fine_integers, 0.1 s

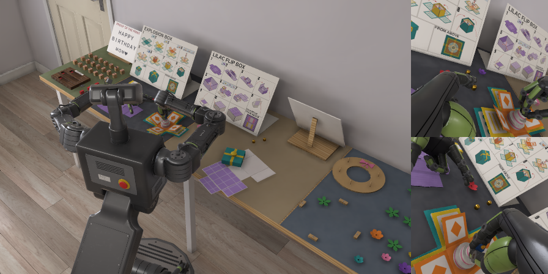R 542 100 58, 7 3 -100, 93 35 8, 1, tips 17 38 123, 23 50 124, 6 57 125, -10 43 56, -22 42 51. L 578 244 66, -23 -88 -42, -97 25 -1, 96, tips 9 23 118, 23 -116 120, 4 -117 124, -10 -40 66, -21 -39 59. Base. Camera -993 -746 1340, 72 29 -63, 37 -93 -1
54247,9972,5773,17645,25506,1031,63,1662,3761,12346,2301,4977,12399,593,5671,12455,-999,4327,5587,-2181,4178,5115,57808,24439,6586,12826,-16670,8337,9600,854,2328,11780,2265,-11633,11957,410,-11664,12367,-1009,-4005,6604,-2112,-3936,5918,0,0,0

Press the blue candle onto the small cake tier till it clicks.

54249,9706,5447,17698,25563,1367,0,1557,5136,11826,2208,4669,12283,579,4854,12140,-1031,4281,5536,-2142,4175,5116,57873,24446,6531,12825,-16662,8334,9600,859,2345,11826,2280,-11753,11927,417,-11685,12361,-1020,-4070,6536,-2143,-3945,5840,0,-25,0
